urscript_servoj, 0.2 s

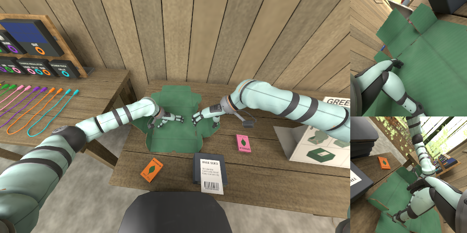R joints 61 68 -52 121 114 -64 -6, 415 -120 155, 1 6 -100, 12 99 6, 66, tips 13 -1 105, 18 77 106, 4 77 105. L joints 60 35 -60 82 94 -58 -14, 515 26 -2, 1 -2 -100, -23 97 -2, 81, tips 14 31 89, 18 -110 90, 3 -111 91. Torso joints 222. Base. Head 0 44. Camera 149 0 557, 61 0 -79, 0 -100 0
servoj([1.0669, 1.1821, -0.8992, 2.1059, 1.9885, -1.1231, -0.1086]) # right
rq_move(47) # right
set_thumb([0.013, -0.001, 0.105]) # right
set_index([0.018, 0.077, 0.106]) # right
set_middle([0.004, 0.077, 0.105]) # right
servoj([1.0476, 0.6084, -1.0502, 1.4315, 1.6414, -1.0095, -0.2423]) # left
rq_move(0) # left
set_thumb([0.014, 0.031, 0.089]) # left
set_index([0.018, -0.110, 0.090]) # left
set_middle([0.003, -0.111, 0.091]) # left
set_torso([0.222])
set_base([0.000, 0.000, 0.0000])
set_head([0.0007, 0.7662])

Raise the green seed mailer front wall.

servoj([1.0195, 1.1945, -0.9516, 2.2103, 1.8517, -1.1036, -0.0104]) # right
rq_move(103) # right
set_thumb([0.013, 0.010, 0.105]) # right
set_index([0.018, 0.069, 0.105]) # right
set_middle([0.004, 0.065, 0.105]) # right
servoj([1.0574, 0.5894, -1.0698, 1.3964, 1.6408, -1.0309, -0.2331]) # left
set_thumb([0.015, 0.030, 0.090]) # left
set_middle([0.003, -0.099, 0.098]) # left
set_base([0.000, 0.000, -0.0002])
